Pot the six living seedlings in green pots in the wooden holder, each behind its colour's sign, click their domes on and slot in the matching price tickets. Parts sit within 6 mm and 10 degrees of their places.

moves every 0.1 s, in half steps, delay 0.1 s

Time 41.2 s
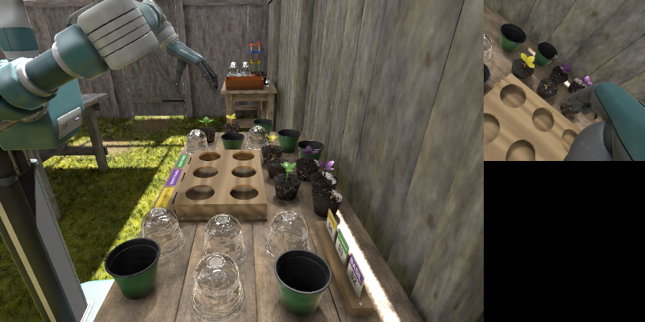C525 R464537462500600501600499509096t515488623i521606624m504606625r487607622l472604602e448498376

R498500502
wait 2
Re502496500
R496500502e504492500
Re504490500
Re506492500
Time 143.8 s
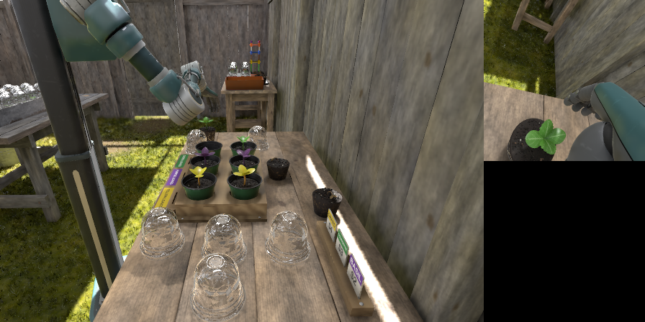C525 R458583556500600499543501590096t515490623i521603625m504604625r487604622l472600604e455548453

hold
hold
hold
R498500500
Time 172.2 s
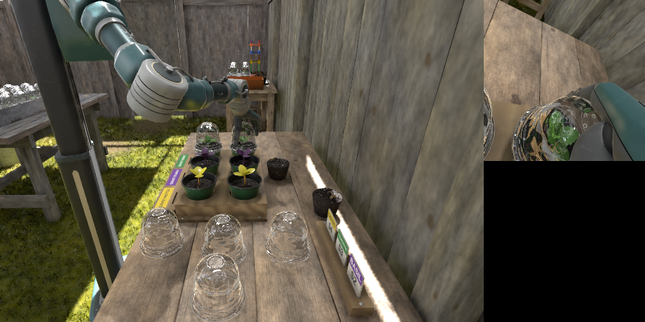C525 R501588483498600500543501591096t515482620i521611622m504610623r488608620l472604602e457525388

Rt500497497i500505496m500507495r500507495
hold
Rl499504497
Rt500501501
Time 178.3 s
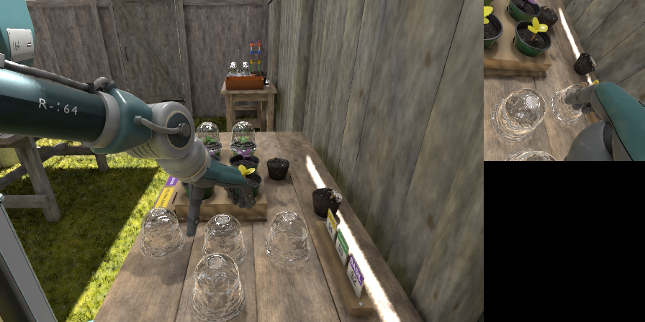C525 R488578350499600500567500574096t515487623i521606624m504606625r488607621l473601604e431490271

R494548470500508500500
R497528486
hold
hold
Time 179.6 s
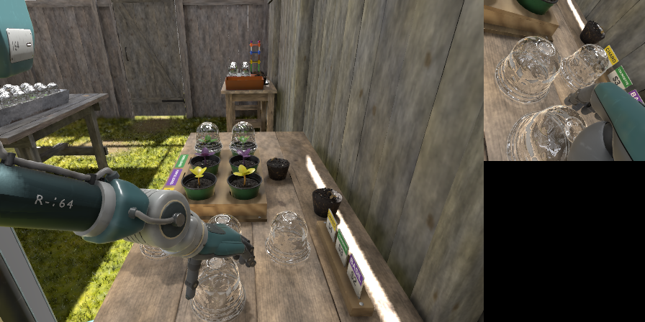C525 R487602339499600500571500571096t515491624i521602625m504602625r488604621l473598606e430499273

Rt500506500i500494500m500494500r500489500l500498501
Ri500499500m500500501l500497501
Rt500506501i500498501l500496502
Rm500499500
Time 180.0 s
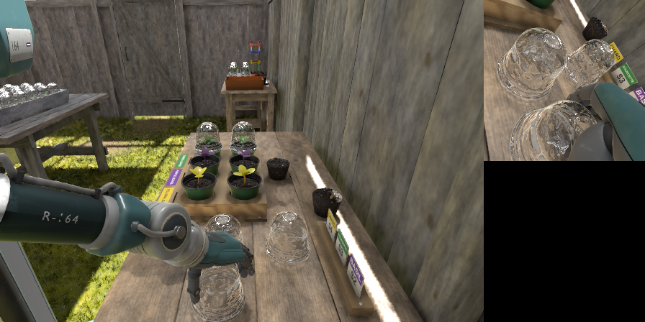C525 R487605339500600500570500571085t515496624i521596625m504596625r488591621l473594607e430503274

R496504502
hold
hold
R496468502
R494432504
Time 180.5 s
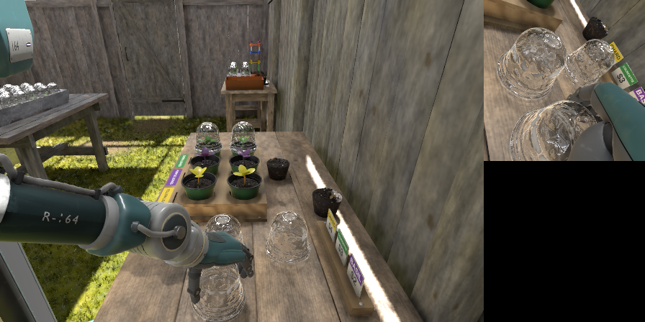C525 R487605339500600500571500571084t515497624i521596625m504595625r488591621l473592608e430504274

R493400514
R487392525500498500500
R484390543500496500500
R481398557500496502500
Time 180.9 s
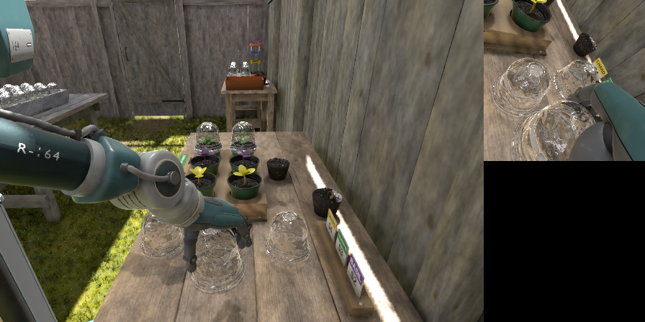C525 R487589341501600500570500571083t515498624i521596625m504595625r488591621l473592608e430491271

R478414577500494502500
R475430590500494500500
R471450602500494500500
R472466608500494500500
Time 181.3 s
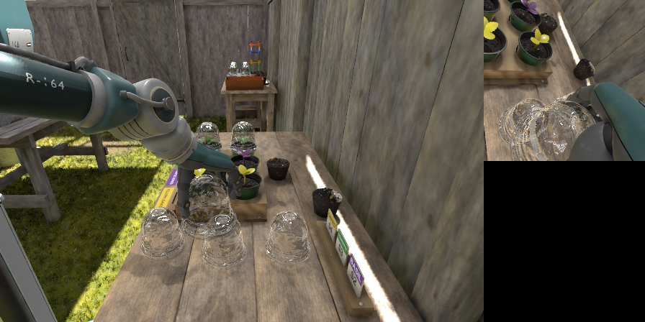C525 R483570358500600500568500573083t515498624i521596625m504595625r488591621l473592608e431489271

R472482614500492500500e537602546
R472490614500492500500
R472498614500492500500
R472502614502492500500
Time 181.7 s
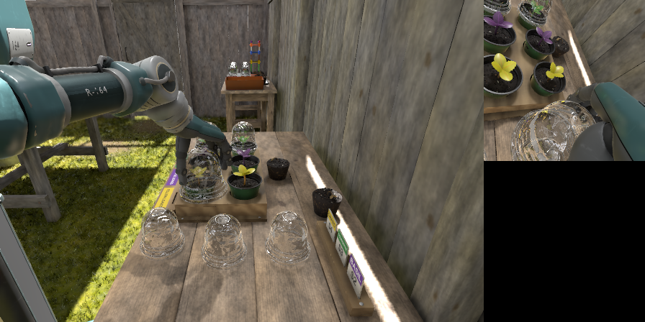C525 R478566380500600500564500577083t515498624i521596625m504595625r488591621l473592608e438509280

R472504614502492498500
R472504614500494498500
R472508612500494500500
R474510604500494500500
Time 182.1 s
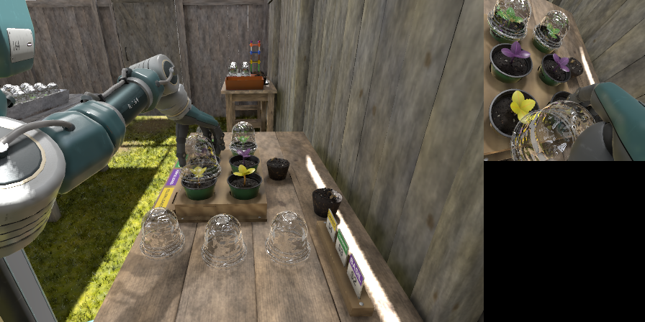C525 R472567403500600500560500580082t515498624i521596625m504595625r488591621l473592608e445528299

R479518583500494500500
R483522559
R490518531
R495508510
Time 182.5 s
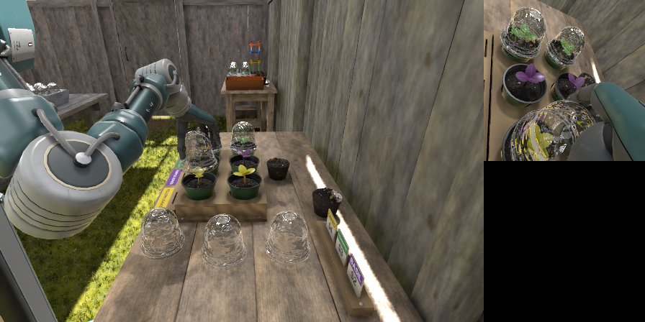C525 R469571419500600500557500582083t515498624i521596625m504596625r488591621l473592608e448538316

hold
hold
hold
R494516496508500494500
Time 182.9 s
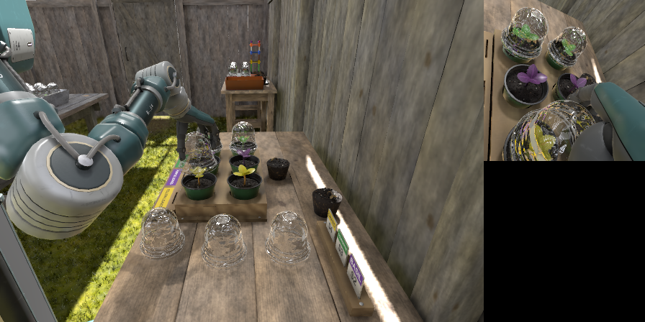C525 R469571419500600500558500582084t515497624i521596625m504596625r488591621l473592608e448539317

R489534489517500487500e463504452
R485544481519500483500
R487538483519500485500
R490532493
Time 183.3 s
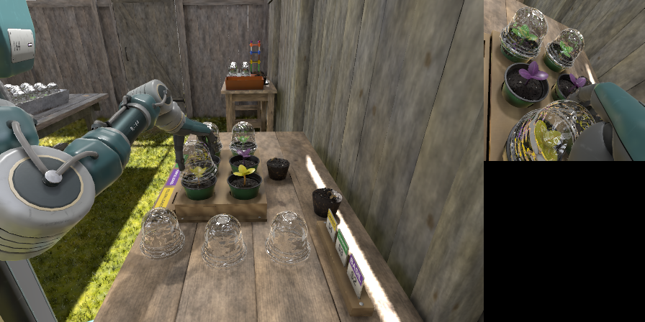C525 R467578417508599510557487581085t515497624i521596625m504596625r488591621l473592608e442540310

R496526500504500496500
R503516510
R507508516496500502500
R509504518490500507500
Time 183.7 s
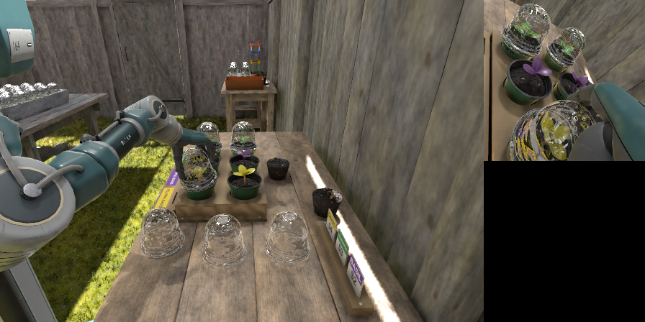C525 R467582417511598513556483581085t515497624i521596625m504596625r488591621l473592608e438541308

R509506514485500511500
R507510514483500513500
R505514512483500511500
R500518506488500507500
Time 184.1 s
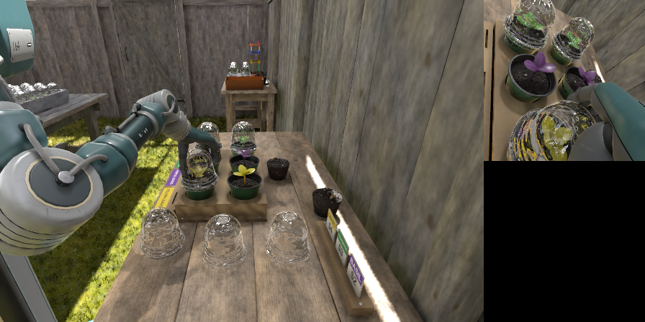C525 R469584419504600505557494582085t515496624i521596625m504595625r488591621l473592608e443542314

R496526500
R496538498i500499500
R496548498t501507501
R496550498
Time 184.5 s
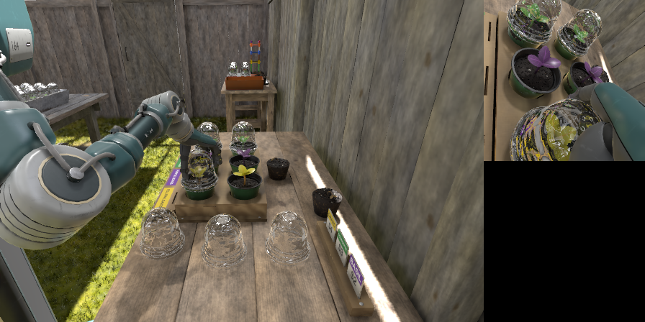C525 R469586420501600500557499582087t514494623i521596625m504596625r488591621l473592608e444542317

R496548498
R498546498
hold
hold
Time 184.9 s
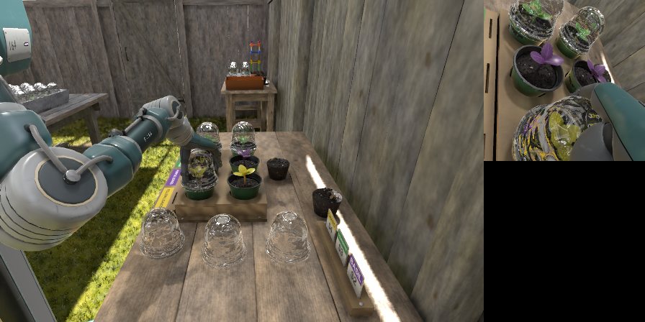C525 R469589420502600500557499582089t513493623i521597625m504597624r488592621l473592608e443543318

hold
R498520496t502509502i500496501m500497501
R496498496t502510502
R498480498
R496466498
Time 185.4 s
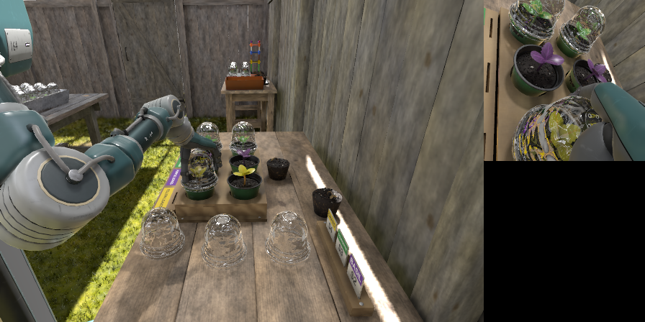C525 R469588419501600499557500582089t513493623i521598625m504597625r488592621l473592608e444543318

R496468500
R494484498
Rt499509501i500495501
hold
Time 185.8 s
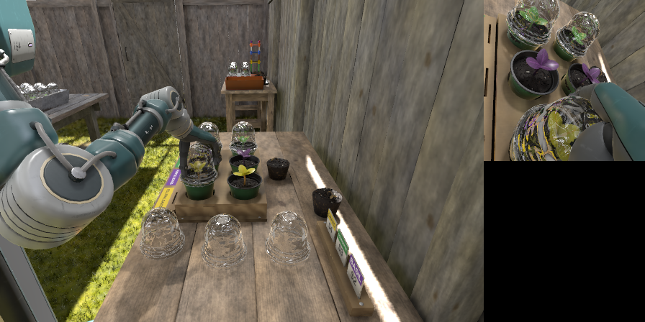C525 R469584419501600499557500582089t515494624i521598625m504598625r488592621l473592608e444542317

R498498502
R498504502
R498516502
R496524502t499504501i500497500m500498500r500499500
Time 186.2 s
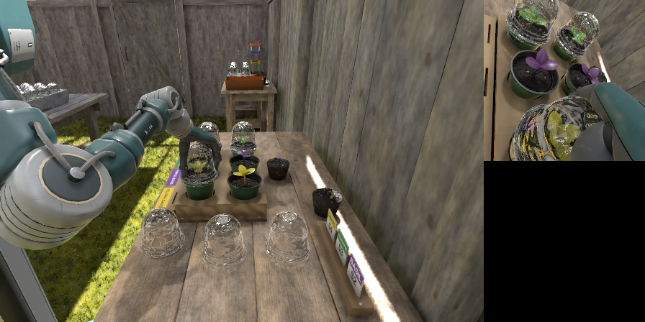C525 R469584419501600500557500582089t514494623i522598625m504598625r488592621l473592608e444542317

R496520502t500499500i500499500m500499500r500500499
R498512500i500501500m500501500r500501500l500501500e502496498
R498504500t500499500i500502500m500502500r500502500l500502499
Rt500499500i500503500m500503500r500503500l500502499
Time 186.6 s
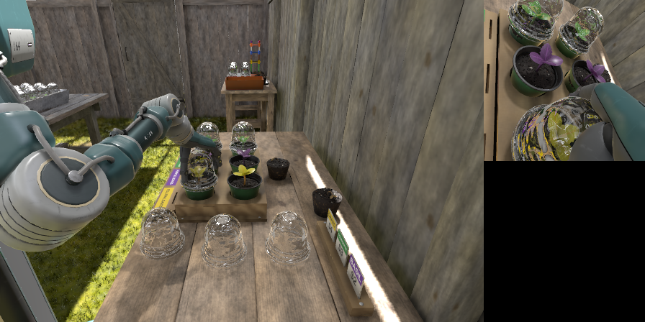C525 R469588419501600500557500582091t514492623i522599625m504598625r488592621l473592608e443543317

Rt500498500i500503500m500503500r500503500l500504499
Rt501494499i500507499m500508500r500512500l500507497
Rt501490496i500511495m500512496r500518497l499517490
Rt501486493i499510494m500516492r500519494l499520487
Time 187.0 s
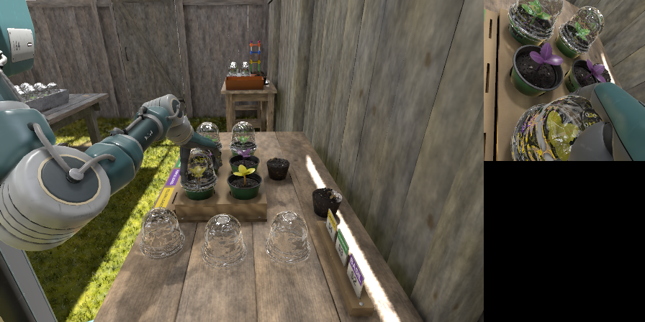C525 R469588419501600500557500582096t514489623i522604624m503603625r488599621l473595607e443542316

Rt501483489i499516489m500515490r500516491l498520485
Rt498488492i500514490m501511492r500509494
Rt499494495i500509494m501507495r500508494l499506494
hold
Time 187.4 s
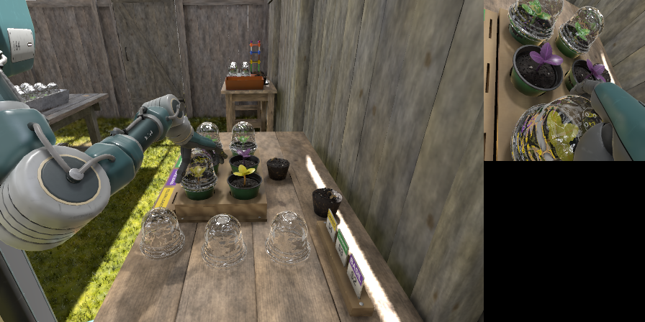C525 R469588419501600499557500582096t515470613i521622614m504622615r487620613l471619591e443542316

hold
hold
R498468502
R496434500
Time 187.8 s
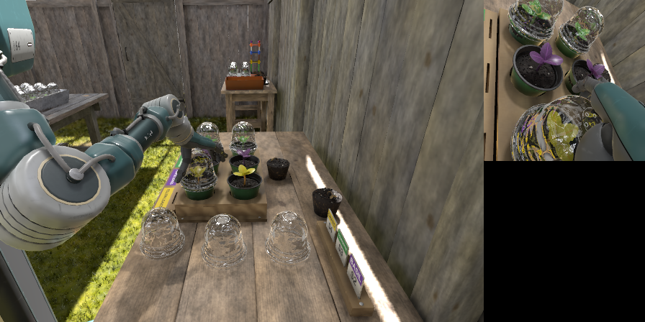C525 R469588419501600499557500582096t515469611i521625612m504625613r487625609l471620590e443542316

R496404498500498500500
R491400488t500502502i500496503m500498502r500497502l501496503
R482412463500490500500t500508505i500491506m500492506r500491506l501491508
R466438434500484500500t501512508i500487509m500488509r500488509l501488510
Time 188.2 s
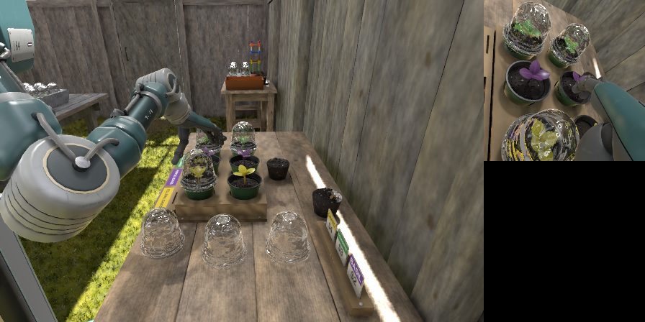C525 R469572418501600500557500582096t515469612i521624612m504625613r487625610l471618591e448538316

R457470410500478500500i500488508m500488508r500489508l500494505
R453494402500476502500t500506503i500490506m500489506r500490506l500495503
R453512402498476502500t500503502m500494503r500494503
R455524406498478502500t500505503m500496502r500496502
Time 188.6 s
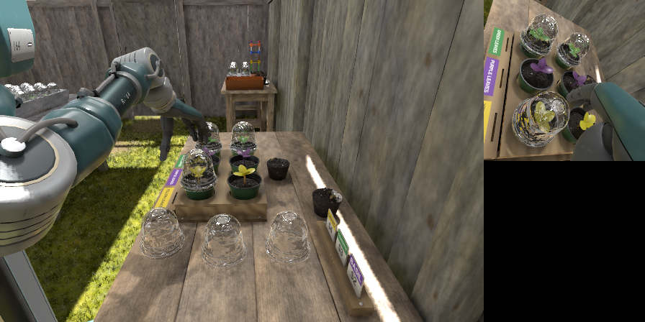C525 R462564402501600500545499589096t515481620i521609622m504610623r488611620l472606601e445527298

R459540412500478500500t500499500m499500500l499502499
R462554420500480500500t500503500i500497501m500498501
R468570436500484502500t500504501i500499500m500499500
R480580455500490502500t500507503
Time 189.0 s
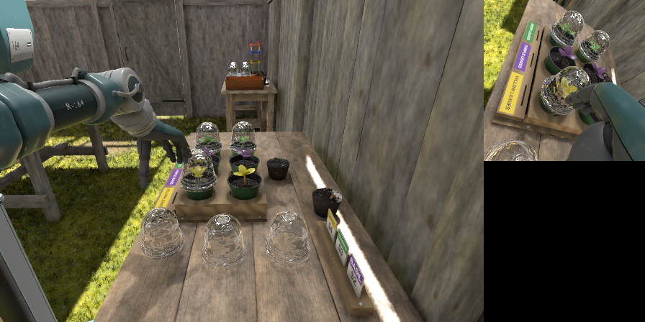C525 R454571383501600500531500595096t515484621i521606624m504607625r488607622l472603603e436511280

R489578477
R493564490500498500500
R496538500t500499499i500498501
Rt500498499
